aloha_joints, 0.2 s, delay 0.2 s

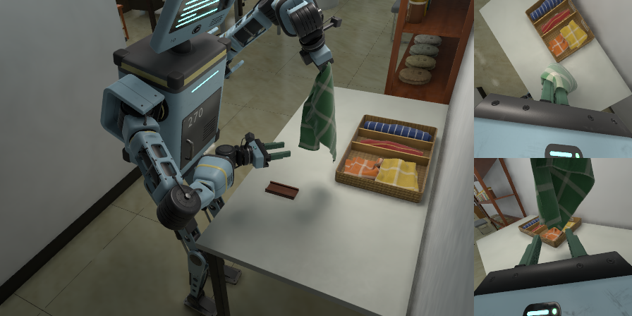R joints 77 36 -104 131 146 56 -86, 398 22 1035, 72 69 -9, 69 -72 2, 48. L joints 144 2 -110 64 110 -110 94, 502 88 1309, 16 45 -88, 69 -68 -22, 2. Torso joints 496. Base. Camera 811 -992 1825, -41 69 -60, 88 47 -7
[2.507, 0.036, -1.917, 1.121, 1.913, -1.927, 1.632, 0.02, 1.340, 0.625, -1.813, 2.290, 2.552, 0.983, -1.507, 0.44, 0.496, 0.000, 0.000, 0.000]

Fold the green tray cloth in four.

[2.507, 0.036, -1.918, 1.120, 1.913, -1.928, 1.632, 0.00, 1.339, 0.508, -1.774, 2.185, 2.603, 1.040, -1.522, 0.44, 0.496, 0.000, 0.000, 0.000]
